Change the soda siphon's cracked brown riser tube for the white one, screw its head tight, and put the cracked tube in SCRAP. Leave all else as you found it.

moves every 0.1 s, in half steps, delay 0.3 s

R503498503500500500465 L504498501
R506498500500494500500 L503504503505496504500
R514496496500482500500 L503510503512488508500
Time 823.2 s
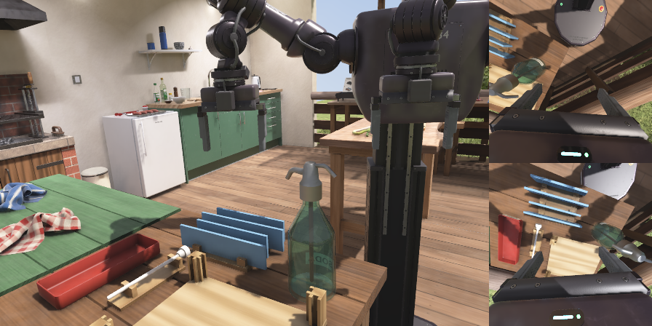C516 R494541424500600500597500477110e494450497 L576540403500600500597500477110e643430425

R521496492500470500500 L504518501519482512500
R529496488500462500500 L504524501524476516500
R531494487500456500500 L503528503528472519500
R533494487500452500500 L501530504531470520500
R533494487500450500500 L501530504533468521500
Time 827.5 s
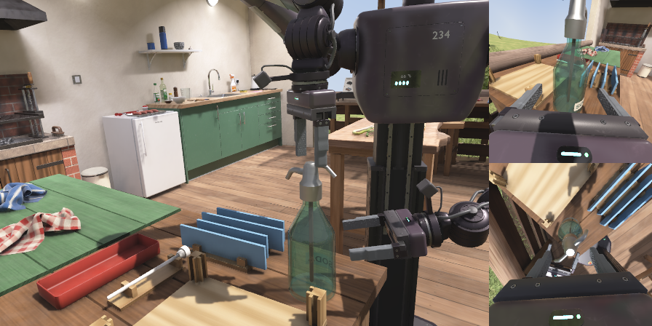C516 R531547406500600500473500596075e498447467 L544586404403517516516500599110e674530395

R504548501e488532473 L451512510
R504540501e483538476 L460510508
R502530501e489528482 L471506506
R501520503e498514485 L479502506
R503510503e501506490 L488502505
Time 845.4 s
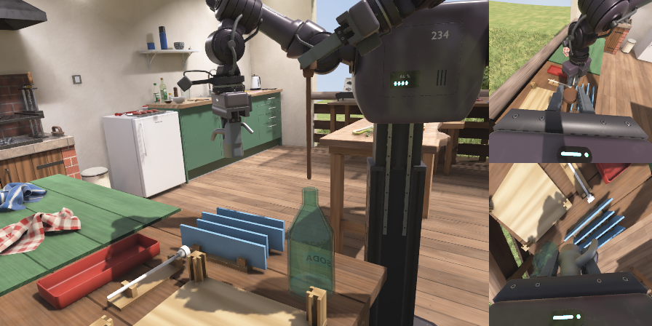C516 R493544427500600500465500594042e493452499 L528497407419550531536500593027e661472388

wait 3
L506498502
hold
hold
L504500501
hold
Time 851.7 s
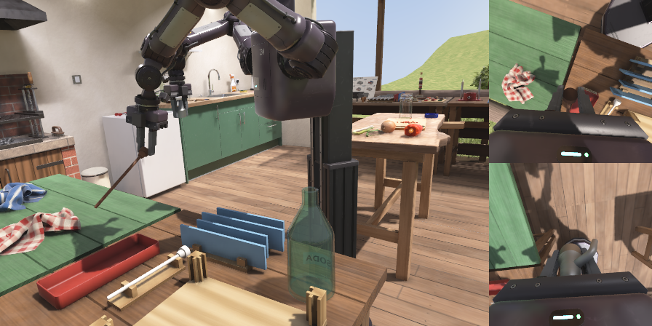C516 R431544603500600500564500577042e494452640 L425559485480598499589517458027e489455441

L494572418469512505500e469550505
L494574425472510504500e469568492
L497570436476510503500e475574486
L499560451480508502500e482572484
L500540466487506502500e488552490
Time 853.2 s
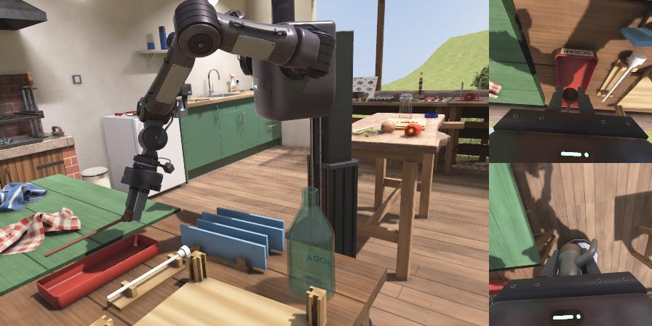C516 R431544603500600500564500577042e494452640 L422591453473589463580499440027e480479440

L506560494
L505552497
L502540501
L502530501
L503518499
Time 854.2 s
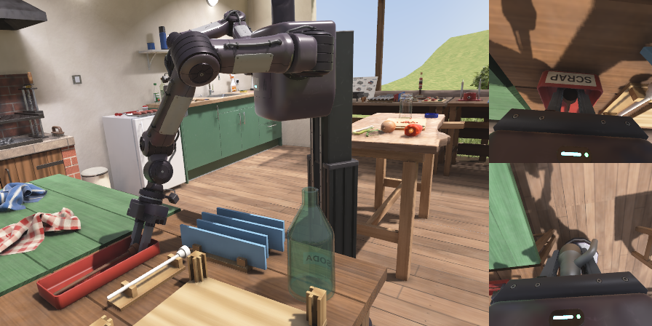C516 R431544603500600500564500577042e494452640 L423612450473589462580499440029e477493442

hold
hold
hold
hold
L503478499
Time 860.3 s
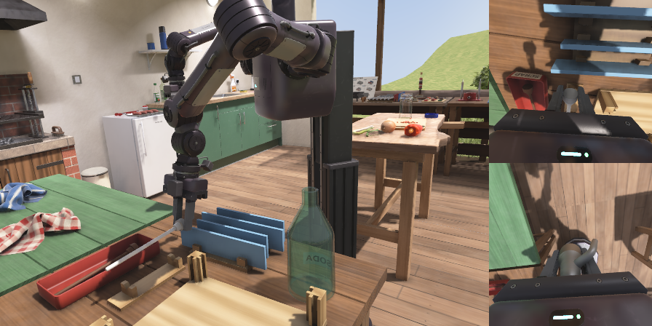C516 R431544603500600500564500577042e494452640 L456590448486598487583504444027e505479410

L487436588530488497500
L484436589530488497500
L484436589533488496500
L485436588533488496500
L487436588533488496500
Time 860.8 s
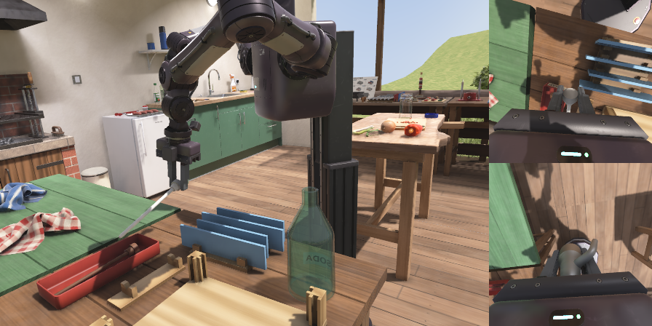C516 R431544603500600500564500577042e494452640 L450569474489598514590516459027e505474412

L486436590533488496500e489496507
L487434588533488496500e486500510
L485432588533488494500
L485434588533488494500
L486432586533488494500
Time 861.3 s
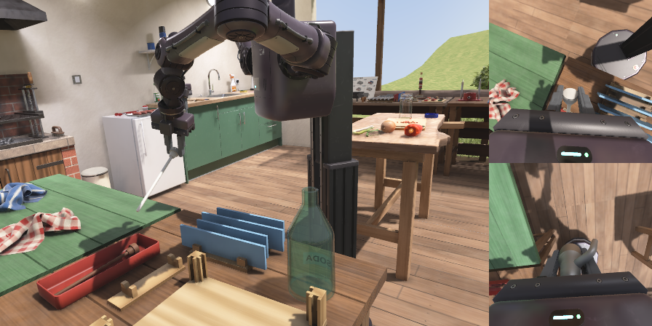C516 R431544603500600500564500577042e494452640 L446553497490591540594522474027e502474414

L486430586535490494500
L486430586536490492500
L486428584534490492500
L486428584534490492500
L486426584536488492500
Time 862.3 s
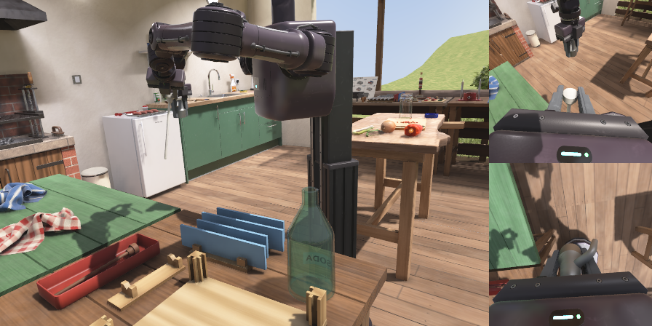C516 R431544603500600500564500577042e494452640 L436514546487550585599512508027e488485425

L495456551521496494500
L499472531513496498500
L500484515509498499500
L503492505
L504496501502500501500
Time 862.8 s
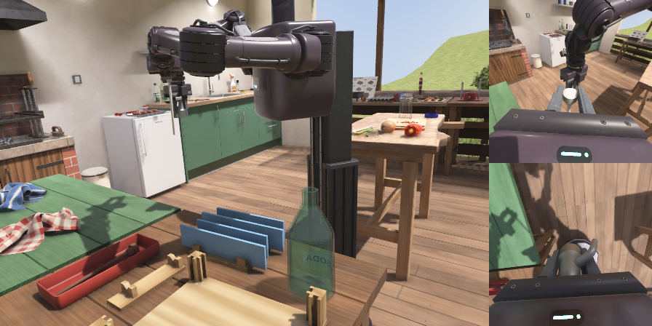C516 R431544604500600500564500577042e494452640 L432499565485529595599501515027e481491433

hold
hold
hold
hold
hold
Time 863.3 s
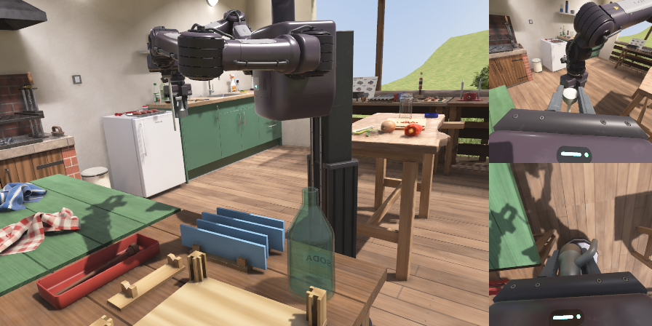C516 R431544603500600500564500577042e494452640 L432498566485526595599500516027e481491434

L505498497
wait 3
B500501502
B499505508
B498510518
B497515528
B495519537
B494524544
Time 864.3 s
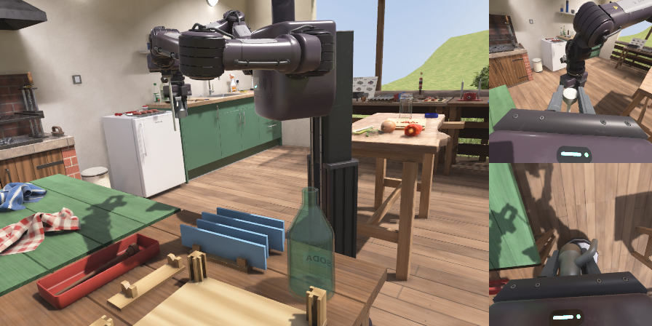C516 R430544601500600499562501578042e492452636 L432498564483526595598500517027e485491430

B493528551
B492531559
B491534565
B490537570
B490539573
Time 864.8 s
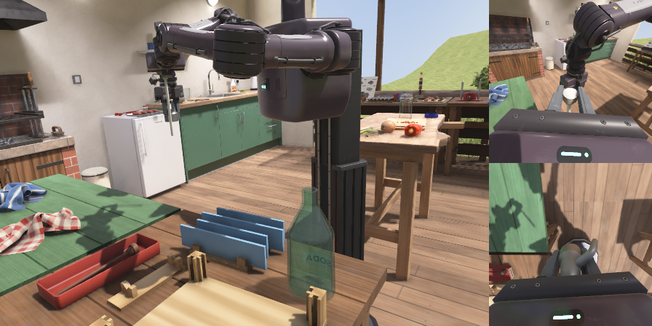C516 R428544569500600500548500587042e482452613 L436498533467526591594500534027e512491409

L507496498 B489540576
B488542579
B488542579
B489541579
B489540577
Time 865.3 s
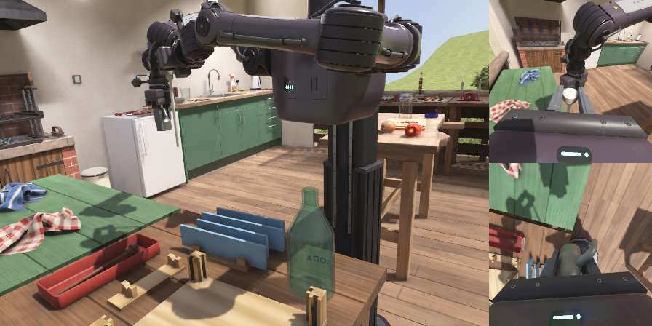C516 R435544516500600500522500598042e475452573 L453498483443526578581500559027e562491386

B489539574
B490538570
B491535566
B492532560
B493528553
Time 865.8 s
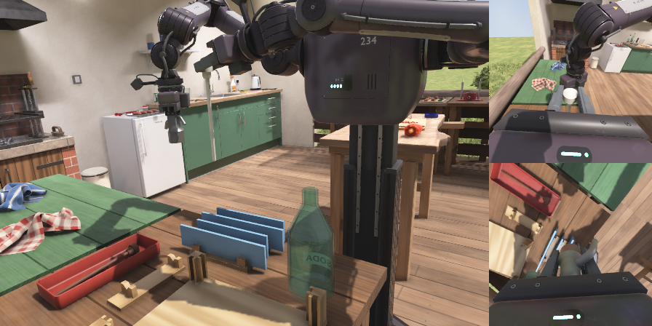C516 R458544465500600500492500600042e479452532 L485498439423526558560500580027e617491378

B494524546
B495520538
B496516529
B497511520
B499505511
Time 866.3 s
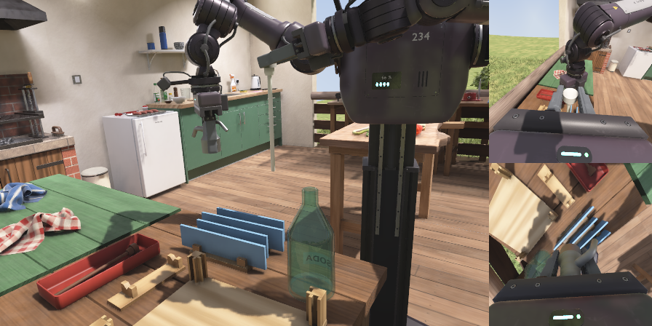C516 R484544435500600500471500596042e489452506 L515498415412526540542500591027e654491382

hold
hold
hold
L506498502
hold
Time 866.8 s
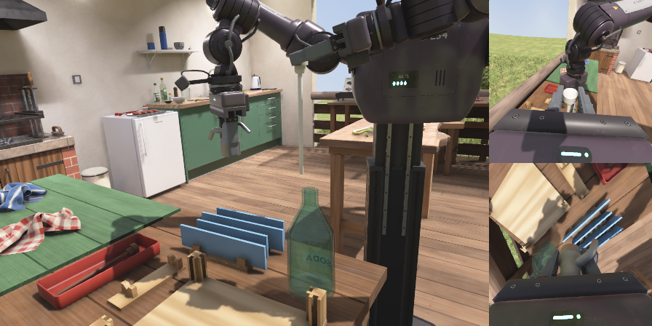C516 R491544428500600500466500594042e492452501 L523498410410526536537500593027e661491384

hold
hold
hold
hold
hold
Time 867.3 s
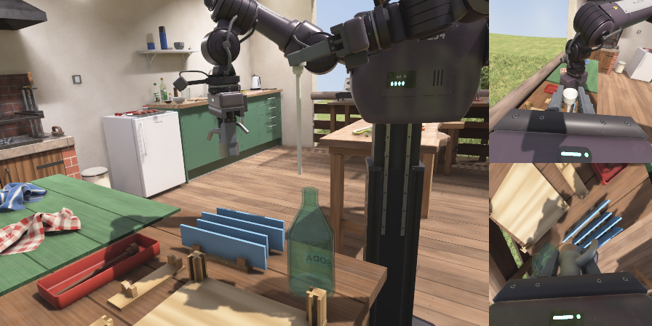C516 R491544428500600500466500594042e492452501 L524498410410526536537500593027e662491384

L511504497
L521512492
L522522490501498498500
L518532491
L510550495500494500500
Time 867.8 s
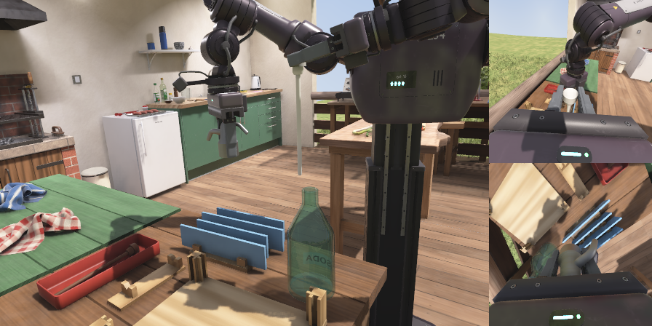C516 R490544428500600500467500594042e492452501 L524499409410526536537500593027e663492384

L505568497500490500500
L504586499500488500500
L504600501498486499500
L504604501500486500500
L504602501500486500500
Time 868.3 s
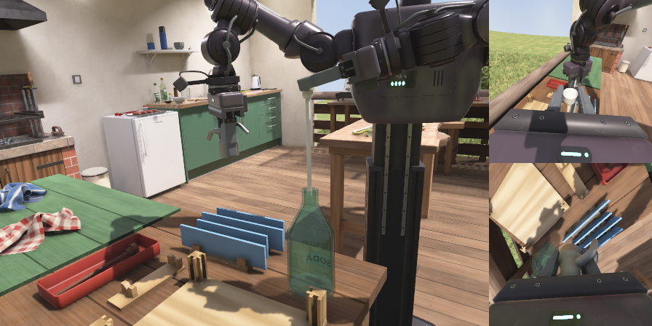C516 R490544428500600500467500594042e492452501 L527513407409527531532500595027e667501385

L502598501500486500500
L502590501500488500500
L504576501500490500500
L504560501
L504542501500496500500
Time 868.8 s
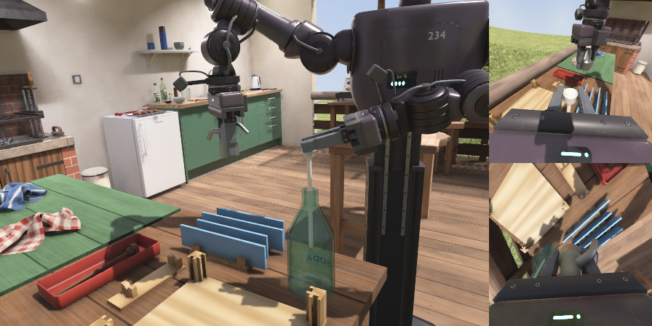C516 R491544428500600500467500594042e492452501 L527542407406527518519500598027e668516388

L504528501
L502516501
L501508503499502502540
L501502503499502502540
L503500503500500500540e495492496
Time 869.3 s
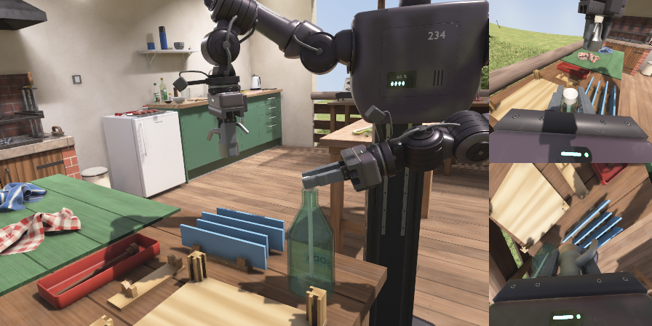C516 R491544428500600500467500594042e492452501 L527555407405527514514500599027e668522390

L501498503500500500540e495492496
L501498503500500500540
L504498501500500500540
L504498501500500500531
hold
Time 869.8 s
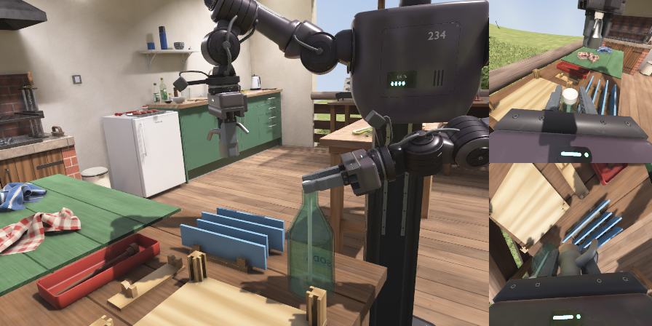C516 R490544428500600500467500594042e492452501 L527556407405527515515500599047e667522390

hold
hold
hold
hold
R504498501 L506516500499496502525
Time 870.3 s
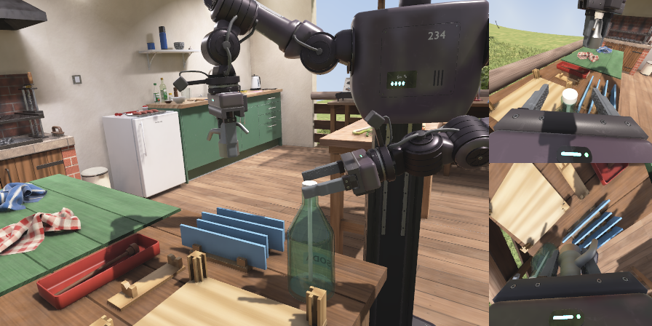C516 R490544428500600500467500594042e492452501 L527556407405527515515500599085e667522390

R509498499 L508536500500494506500
R521498492 L508554500501492509500
R535500484 L506564500501492509500
R550502476 L499568502501492509500
R563502467 L494568500500492508500
R573504462 L489564501500494506500
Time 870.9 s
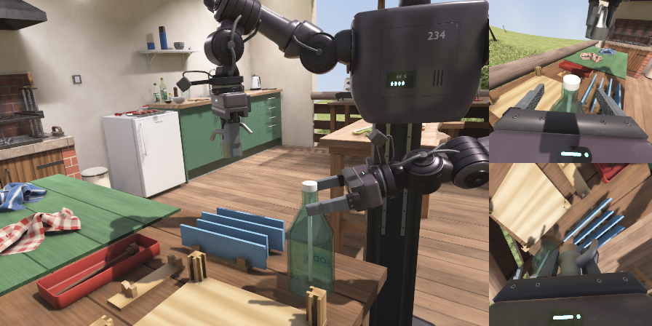C516 R494544426500600500467500594042e491452498 L528567407403522510510500600110e668530394

R576504459 L489562503
R578504458 L491560503
R578506459 L493552502
R570508463 L497538501
R561510467e509506438 L499524502500498500460
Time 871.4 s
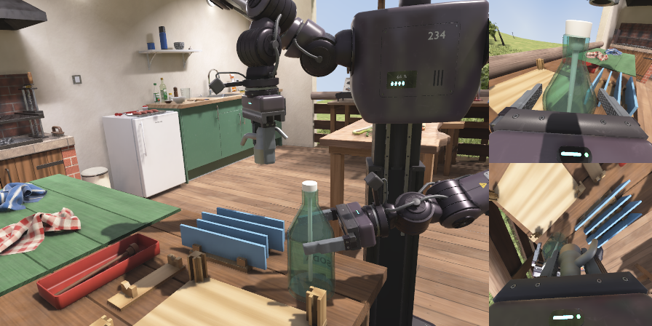C516 R514546415500600500466500594042e494447482 L525586407402518506506500600110e662541401

R548512475e502514448 L499510502
R535512484e501514458
R520508490e498514472
R511504497e497514482
R506502500e499508489
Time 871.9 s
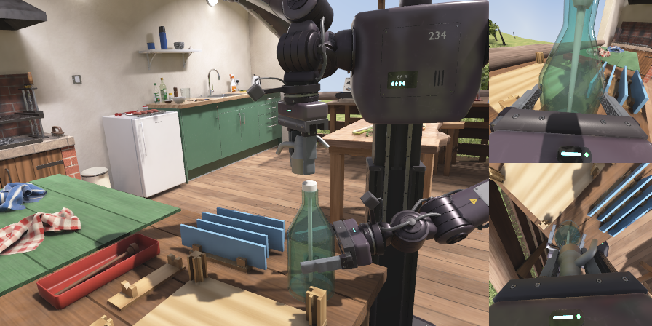C516 R529550407500600500466500594042e496448468 L524592407402518505505500600110e659544403

Re501504490 L503498503
hold
hold
R503510503
R503524503
R504528501499500502500
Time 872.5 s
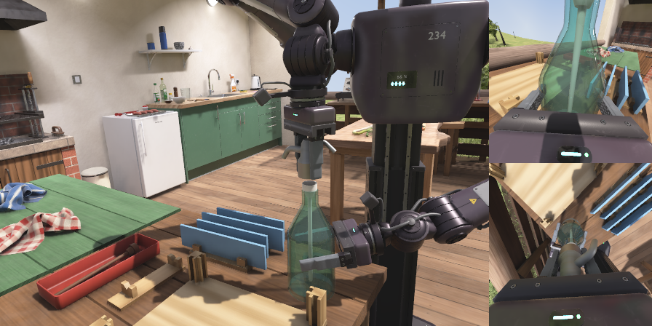C516 R530551406500600500466500594042e495450466 L524592406402518505505500600094e659544403

R504526501
R503522503
R501516503
R501512503
R502508501500504500500
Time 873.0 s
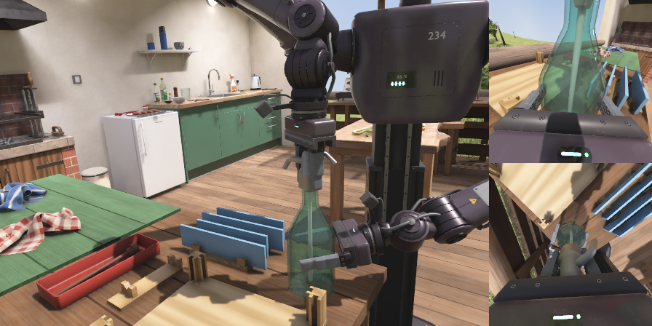C516 R530558406500600500466500594042e495452462 L524592406402518505505500600094e659544403

R502502501500520500500
R502502501500540500500
R502502501500564500500
R502502501500576500500
R500500500500552500500
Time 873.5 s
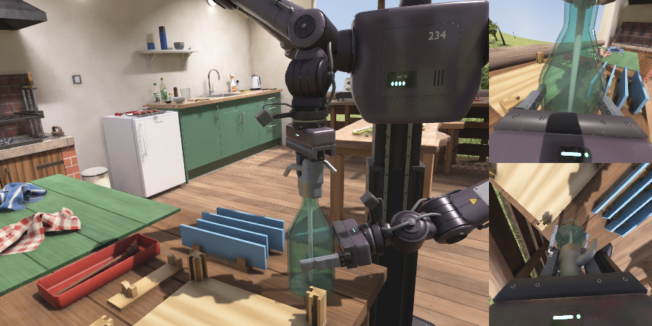C516 R530560406500600500476500597042e495453461 L524592406402517505505500600094e659544403

R500500500500520500500
hold
hold
R502502501500502500540
R502502501500502500540
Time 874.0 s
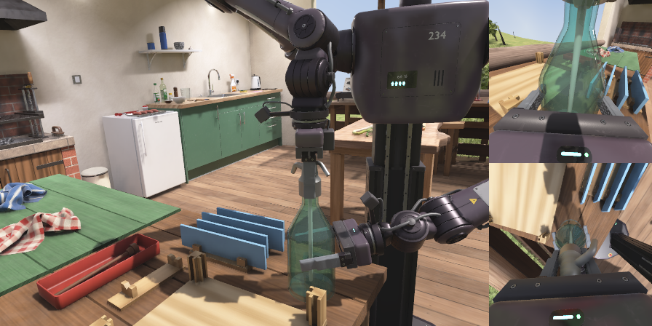C516 R530561406500600500517500598042e494454461 L524592406402518505505500600094e659544403

R502502501500500500540
R501502503500500500540
R501498503500500500540
R503496503500500500534
hold
hold
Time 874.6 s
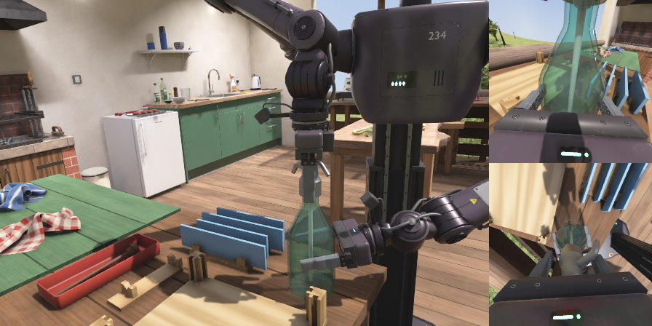C516 R530561406499600500518500598082e494455461 L524592406402518505505500600094e659544403

hold
hold
R493492515500496500500 L501500503
R480478538500490500500e477508547 L501506503
R463476558498482499500 L501510503
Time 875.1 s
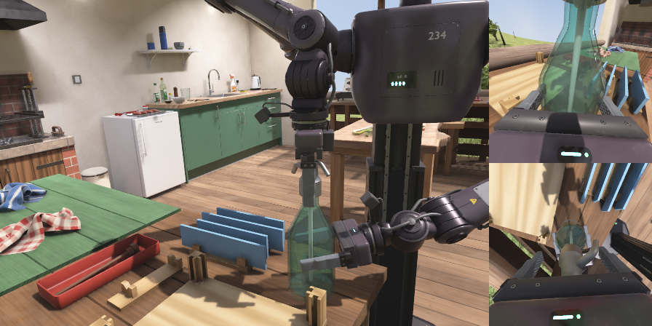C516 R530561406500600500518500598110e494455461 L524592406402518505505500600094e659544403

R450488566498474499500
R457498570500468500500
R482502572502466501500
R511502564502468501500e494508544
R535500549501468503500e505484516
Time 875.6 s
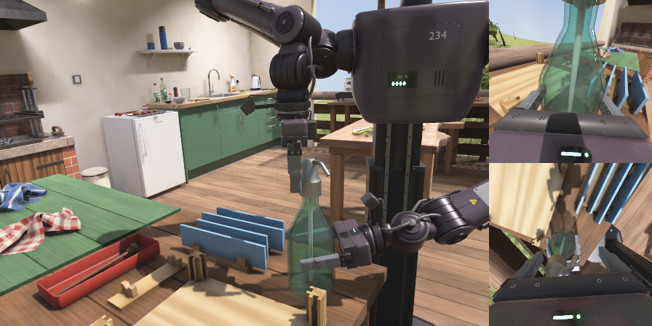C516 R521557419500600499501501600110e485461481 L524592406402517505505500600094e659544403

R551498524501468503500e514470481
R558500495500466500500e521466448
R551500466500466500500e525460426
R536500440500466500500e532462418
R511500424500466500500
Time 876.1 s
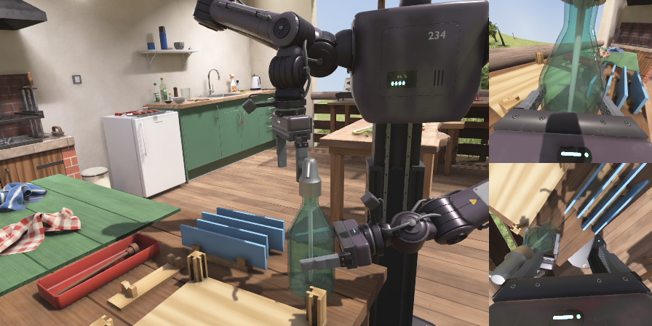C516 R527558431499600500471500596110e486458483 L524592407402517505505500600094e659544403

R482498417501468498500
R452498426501468498500
R427500446498468499500
R417500472497468501500
R414500500497468501500
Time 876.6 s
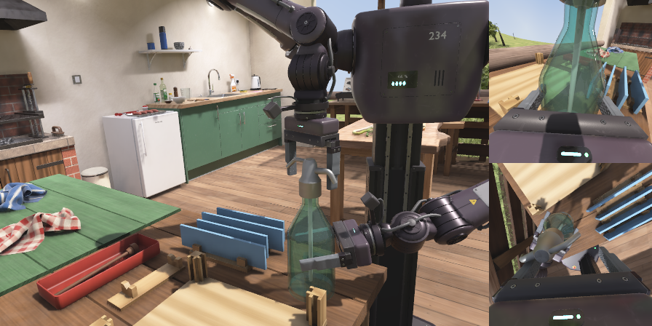C516 R530558413500600501441499581110e494452466 L524592407402517505505500600094e659544403

R426500529500470500500
R446500550500470500500
R477500560499468502500 L506512502501500498500
R510500562499466502500 L506512500
R537500547500466500500
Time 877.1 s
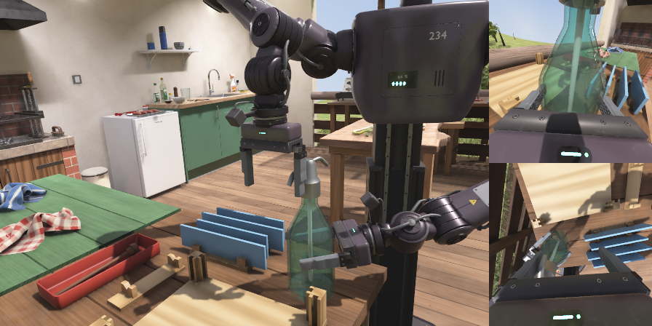C516 R509558410500600500419500559110e490454477 L523592407402517505505501600094e659544403

R559500525502466501500
R569500494502466501500
R568500465500468500500
R557500440500466500500e528482417
R536500419500466500500e519504412
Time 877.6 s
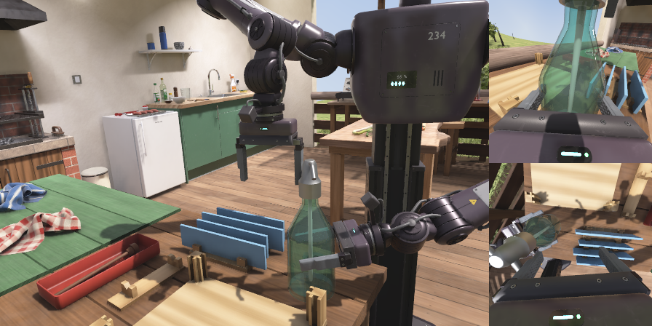C516 R516559421499600500405500531110e490452480 L524592407402517506506500600094e659544403

R507500410499468497500e504528426
R477498413499468497500e503528444
R451498430498468499500e508514463
R435498454499470502500e506504481
R431500485499470502500
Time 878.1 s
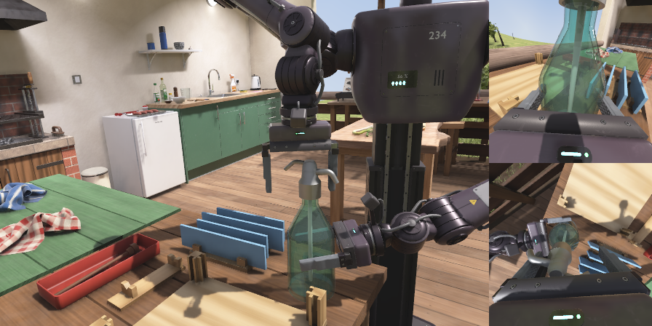C516 R525559402500600500400500499110e495454460 L524592407402517506506500600094e659544403

R435500513498468499500
R454500538498468499500
R480500557500468500500
R510502560501468503500
R543502556500466500500
